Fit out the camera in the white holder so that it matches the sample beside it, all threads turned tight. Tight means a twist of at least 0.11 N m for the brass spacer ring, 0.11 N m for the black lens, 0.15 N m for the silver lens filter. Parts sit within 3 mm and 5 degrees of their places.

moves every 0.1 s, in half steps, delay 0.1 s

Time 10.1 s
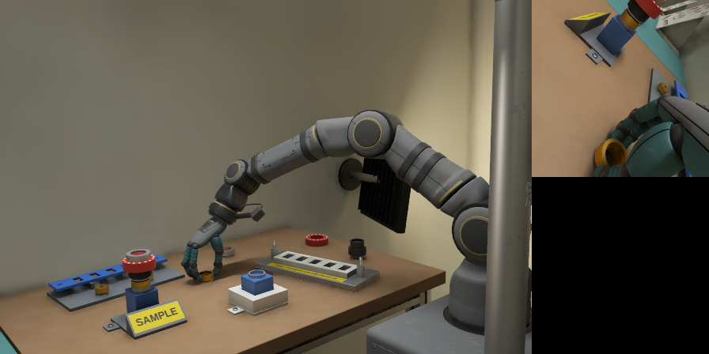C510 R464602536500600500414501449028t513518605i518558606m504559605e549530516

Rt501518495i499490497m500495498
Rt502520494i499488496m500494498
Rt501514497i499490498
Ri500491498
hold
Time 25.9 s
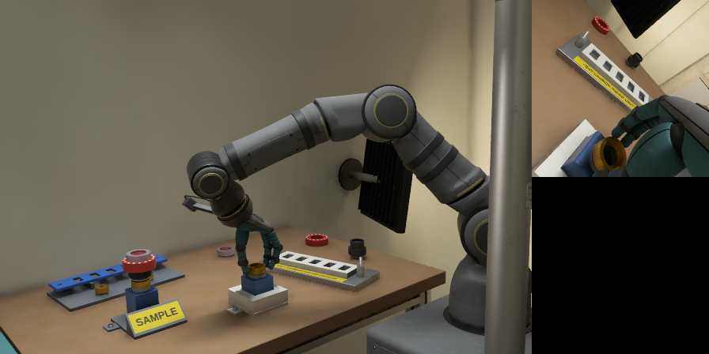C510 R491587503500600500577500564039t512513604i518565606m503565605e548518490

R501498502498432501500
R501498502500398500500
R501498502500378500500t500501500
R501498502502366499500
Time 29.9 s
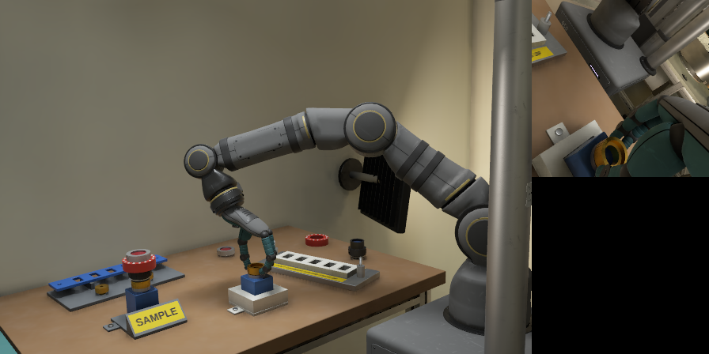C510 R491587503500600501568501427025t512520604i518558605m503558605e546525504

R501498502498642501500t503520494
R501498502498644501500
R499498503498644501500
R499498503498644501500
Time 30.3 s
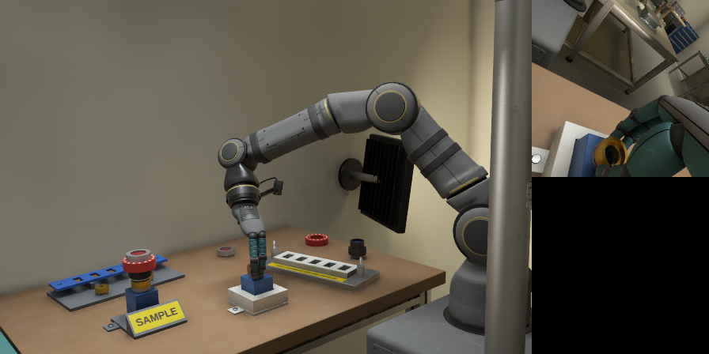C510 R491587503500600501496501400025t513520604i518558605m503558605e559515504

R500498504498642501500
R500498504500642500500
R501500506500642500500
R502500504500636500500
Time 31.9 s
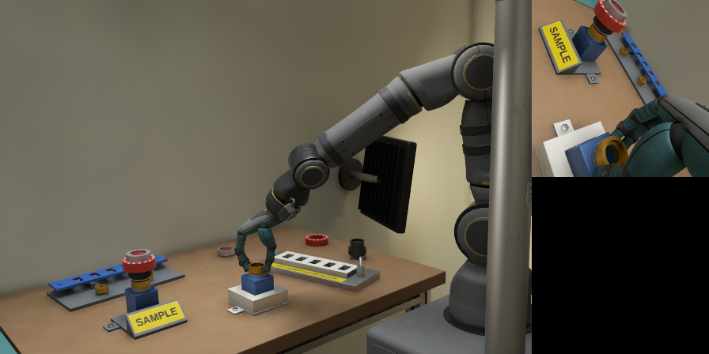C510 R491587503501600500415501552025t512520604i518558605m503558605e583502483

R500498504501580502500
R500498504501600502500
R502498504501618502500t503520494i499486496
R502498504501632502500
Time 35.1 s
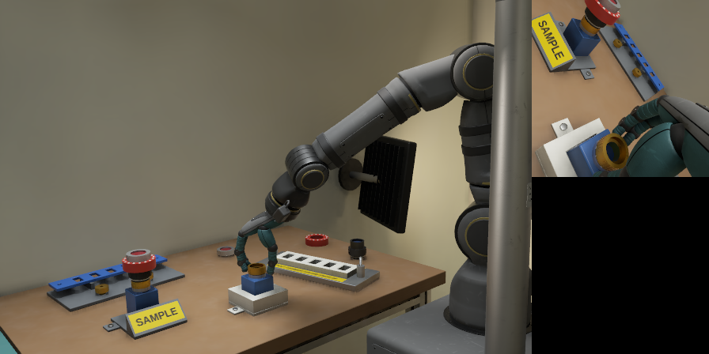C510 R492588503502600499410502543040t512513604i518565605m503565605e584502483

R498496505501432502500
R498498505501430502500
R499498503500418500500
R496498502499404503500
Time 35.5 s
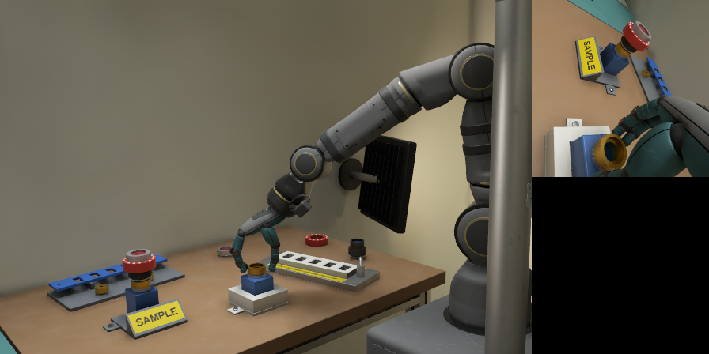C510 R492588503502600500400502506040t512513604i518565605m503565605e583502484

R496496500497386503500
R496496500497368503500
R497496499497358503500
R498498501497352503500
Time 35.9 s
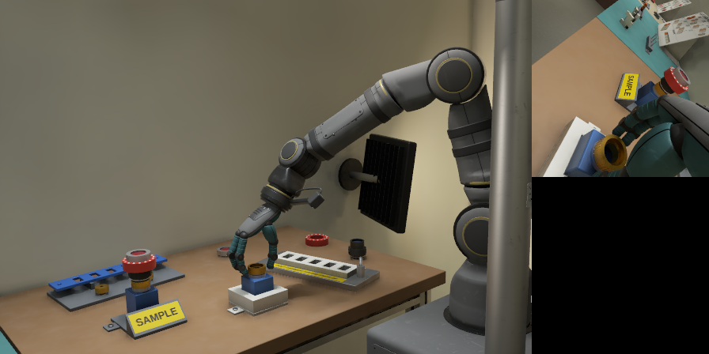C510 R491587503501600501418501443040t512513604i518565605m503565605e574505492

R501498502498350501500
R503500503498350501500
R503500503499350498500
R503500503499352498500
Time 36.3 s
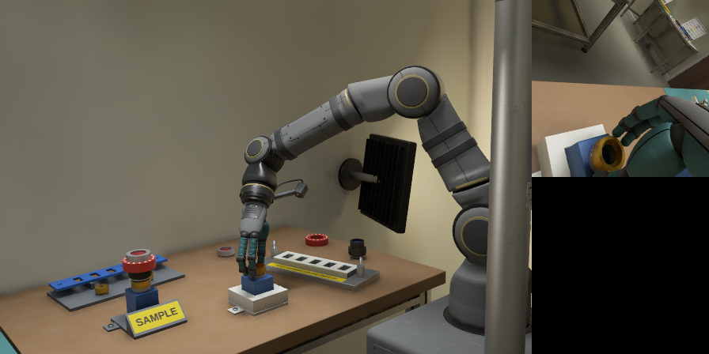C510 R491587503500600501486501401040t512513604i518565605m503565605e561513503

R503500503499352498500
R503500503499352498500
R502500504500354500500t500505500i500495500m500495500
R501500502502362499500e441544471
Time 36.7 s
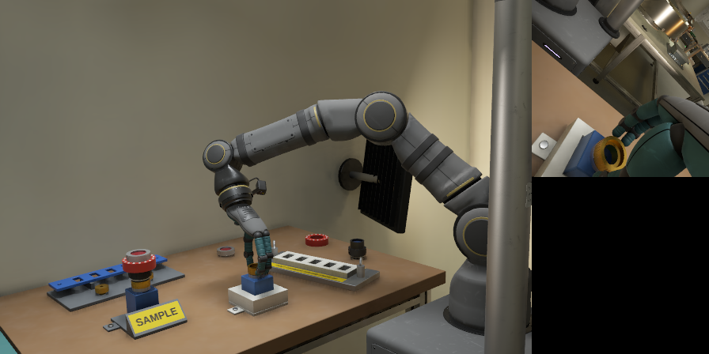C510 R491587503499600500563500422038t512514604i518564605m503564605e548524505

R501500502502388499500t500505500i500495500
R500498500501430497500t500504500i500495500m500496500
Rt500504500i500495500m500496500
R501498502502488499500t500499500i500500499m500496500
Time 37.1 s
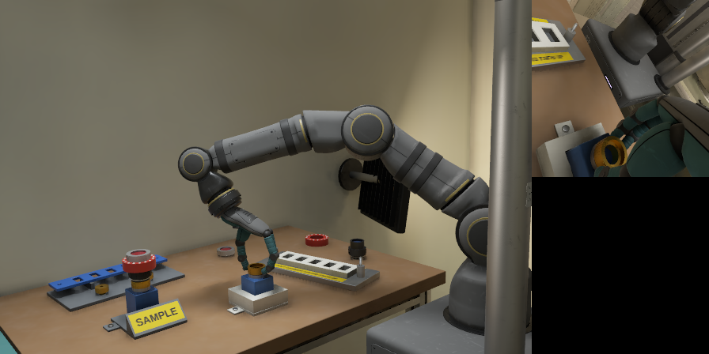C510 R491587503500600500591500459029t513518604i518560606m503559605e543528502

R503500501503514501500t501500500i500499500m501500500
R503500501501548502500t501508499i500494499m501499500
R501500502500586500500t501516497i500488498m500496499
R501498502500614500500t501519495i499488497m500495498
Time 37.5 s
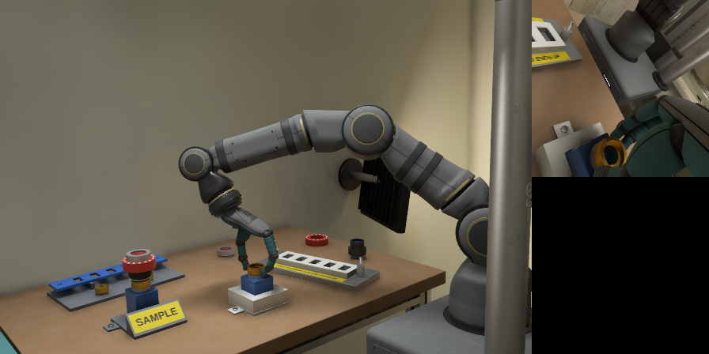C510 R491587503500600501583501444027t512519605i518558605m504558605e544527503

R501498502500632500500i499488497m500494498
R501498502498640501500t503519494i499487496
R501498502498644501500
R499498503498644501500
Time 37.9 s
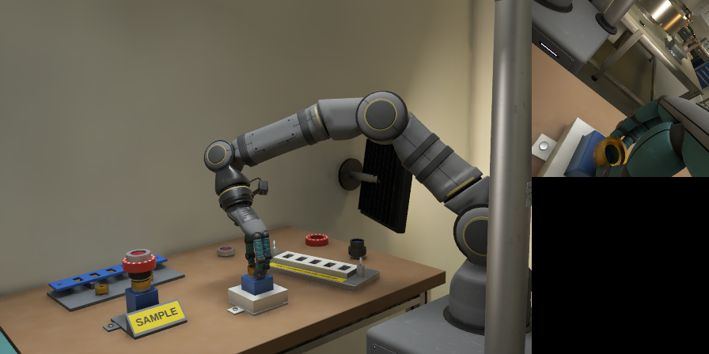C510 R491587503500600501524501403025t512520604i518558605m503558605e554519506

R499498503498640501500
R499498503498636501500
R500498504498632501500
R502498504500632500500
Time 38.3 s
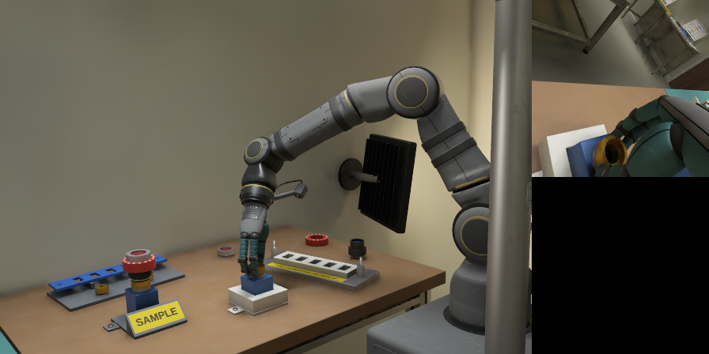C510 R491587503500600500458501409025t513520604i518558605m503558605e564511502

R502498504500630500500
R502498504500628500500
R502498504501616502500
R502498504501598502500
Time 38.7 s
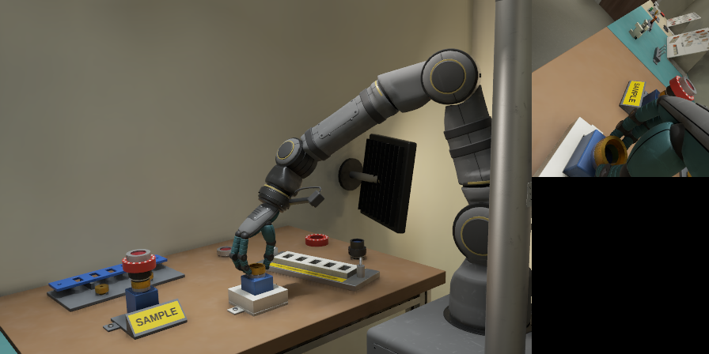C510 R491587503501600500406501466025t513520604i518558605m503558605e578503489

R502498504501580502500
R500498504501568502500
R500498504501560502500
R499498503499554503500
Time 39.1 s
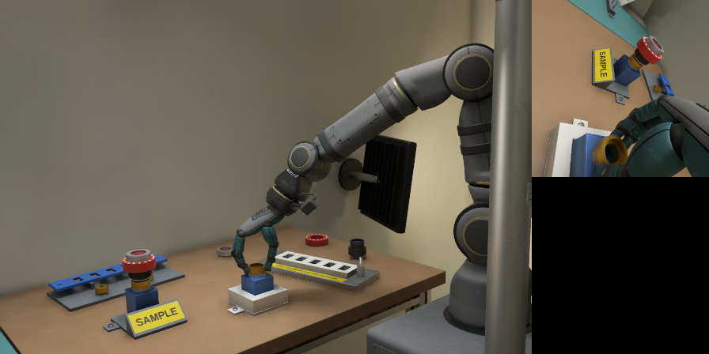C510 R491587503501600500400501507025t513520604i518558605m503558605e583502484

R501498502499552503500
R501500502498550501500
R500500500500550500500
R499498503500550500500
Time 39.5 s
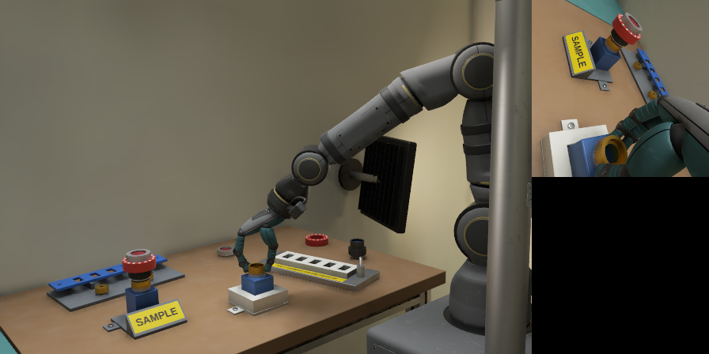C510 R491587503501600500406501534025t513520604i518558605m503558605e584502483

R499498503501552502500
R500498504501556502500
R500498504501562502500
R500498504501572502500
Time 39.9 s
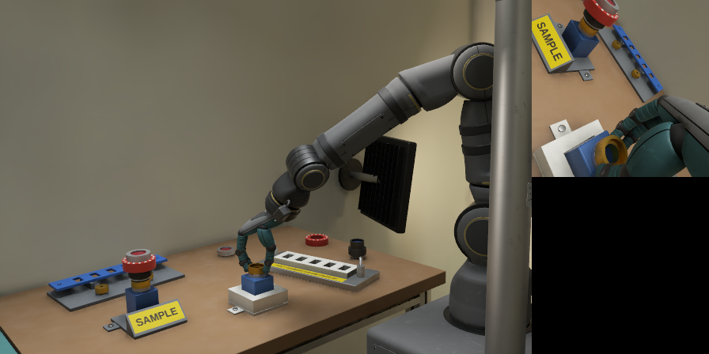C510 R491587503501600500420501560025t513520604i518558605m503558605e582502483

R500498504501588502500
R500498504501608502500
R500498504501624502500
R501498502503634501500
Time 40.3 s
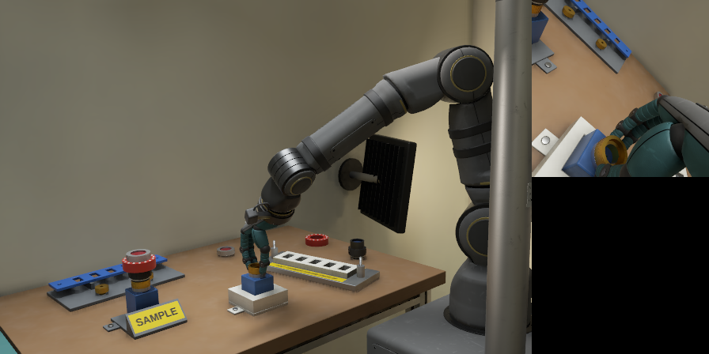C510 R491587503500600499462501592025t513520604i518558605m503557605e574504486

R501498502502638499500e393544514
R503500501502642499500
R503500501502640499500
R504500500502634499500
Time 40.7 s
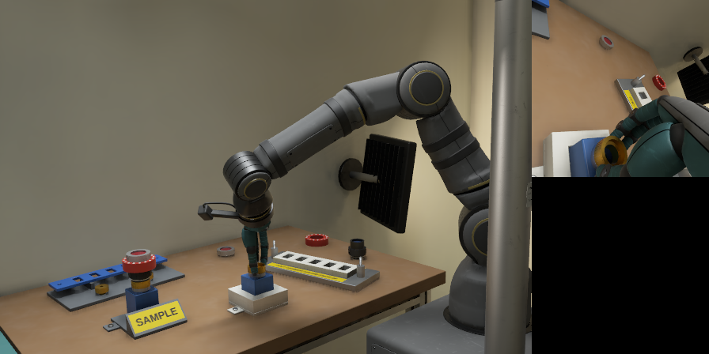C510 R491587503499600500537501593025t512520604i518558605m503558605e557512488

R503500501499610498500t502510498i500493498m500497499
R503500501499574498500t501500500i500499500m500499500
R503498501500540500500t500499500i500501500m500501500
R502498499500518500500t500499500i500502500m500502500
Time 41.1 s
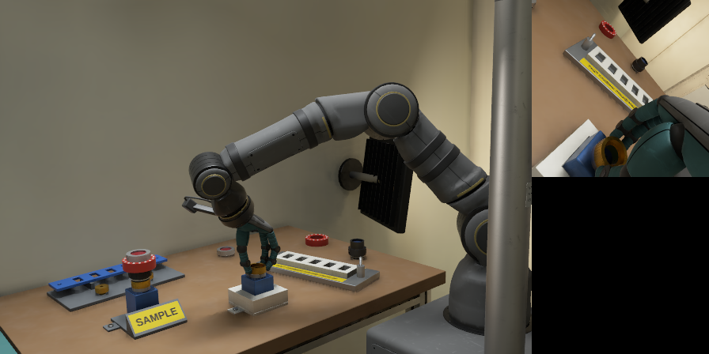C510 R491587503500600500576500565028t512517604i518559605m503558605e548518489

Rt500499500i500503500m500503500
Rt500498500i500503500m500503500
R501500502t501495500i500505500m500506500
hold
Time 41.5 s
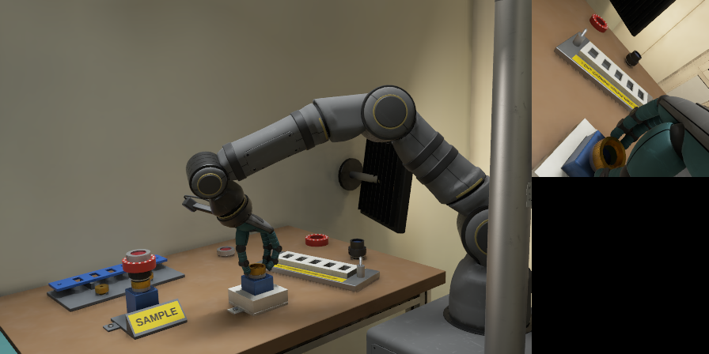C510 R491587503500600500578500562034t512515604i518563605m503562605e548518489

Rt501498500
R501498502500494500500
R501498502500466500500
R501498502500434500500
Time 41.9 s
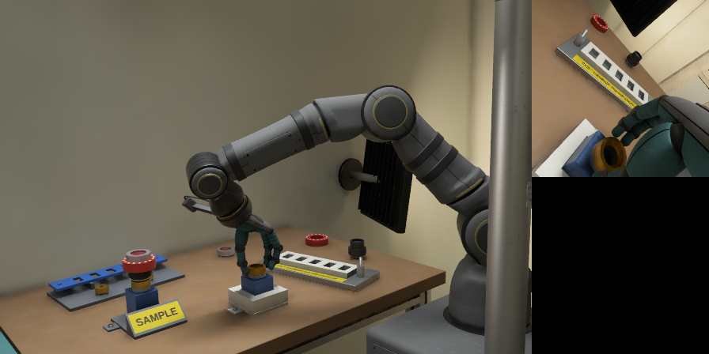C510 R491587503500600500575500566040t513513604i518565605m503565605e548518489

R502498504500400500500
R502498504500378500500
R501498502500366500500
R501498502500362500500
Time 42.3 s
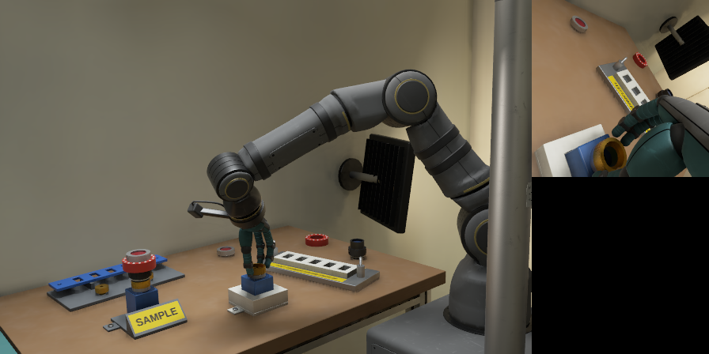C510 R491587503500600500525500597040t513513604i518565605m503565605e559510487

R502498499500360500500
R503498501500360500500
R503498501500364500500
R503500501500372500500
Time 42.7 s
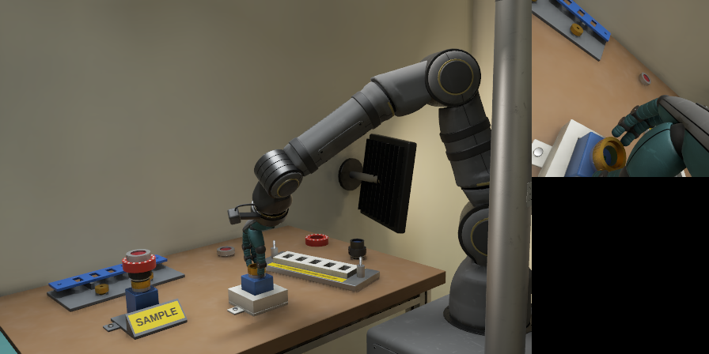C510 R491587503501600499451501587040t513513604i518565605m503565605e576504485

R501498502501388502500
R501498502499402503500
R499496503499418503500
R498496505499428503500
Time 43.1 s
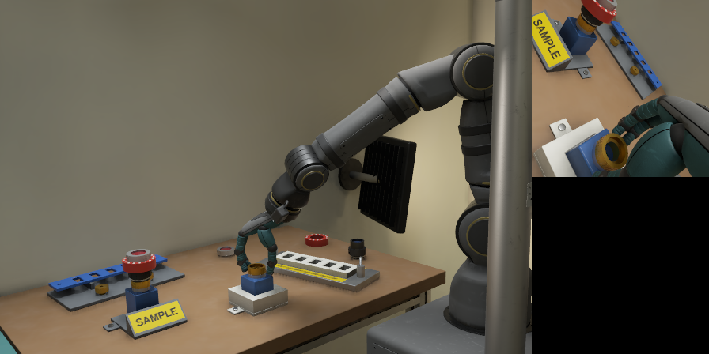C510 R492588503502600499411502546040t513513604i518565605m503565605e583502483

R498496505501436502500
R497498503501436502500
R497498503501432502500
R496498502499422503500
